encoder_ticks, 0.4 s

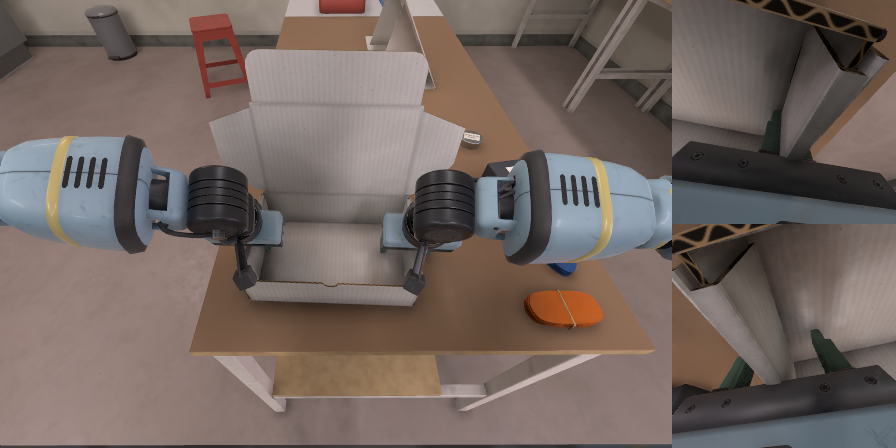R joints 111 35 -98 111 57 -77 85, 521 -130 19, 35 0 -94, 5 100 2, 70. L joints 122 34 -111 111 -119 67 -97, 530 138 19, 36 -2 -93, 4 100 0, 9. Torso joints 351. Base. Head 0 52. Camera 205 0 485, 62 0 -78, 0 -100 0
3316,2447,932,3316,2696,1174,3017,70,3436,2440,788,3307,697,2805,946,9,351,0,0,2048,2047,2635

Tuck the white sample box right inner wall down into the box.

3358,2454,940,3362,2724,1132,3036,70,3428,2440,782,3313,668,2800,964,9,351,0,0,2048,2046,2636
